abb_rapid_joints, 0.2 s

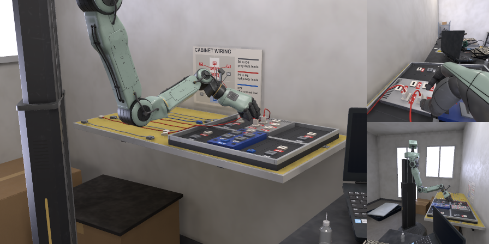R joints -34 12 97 -38 -71 101, 661 258 99, 53 39 -76, 61 -79 1, 14, tips 19 32 148, 20 81 150, 8 50 86, -14 48 79. Torso joints 731. Base. Camera 111 -1481 531, 15 96 -24, 99 -16 -2
MoveAbsJ [-34.5,11.5,97.2,-38.1,-70.6,101.4], vmax, fine, tool0;
g_MoveTo 14.2;
Set_thumb [19.4,32.3,148.4];
Set_index [20.2,80.8,149.8];
Set_middle [7.8,50.3,86.2];
Set_ring [-13.6,48.3,79.0];
Set_torso [731.4];
Set_base [0.0,0.0,0.0];

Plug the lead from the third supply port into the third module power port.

MoveAbsJ [-34.7,8.3,104.3,-34.6,-71.2,94.8], vmax, fine, tool0;
g_MoveTo 14.6;
Set_thumb [19.3,32.9,148.4];
Set_index [20.2,80.1,149.9];
Set_middle [7.8,51.3,88.0];
Set_ring [-13.7,48.3,79.2];
Set_base [-0.1,0.0,0.0];
